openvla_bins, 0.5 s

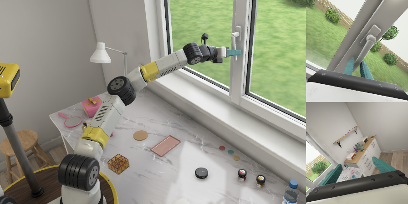R -437 342 605, 98 20 -5, -19 78 -60, 110. L 396 -235 1455, 86 -10 51, 51 4 -86, 23. Camera 1906, -10 -84 -54

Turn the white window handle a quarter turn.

128 128 128 128 128 128 255 140 124 103 68 155 95 0
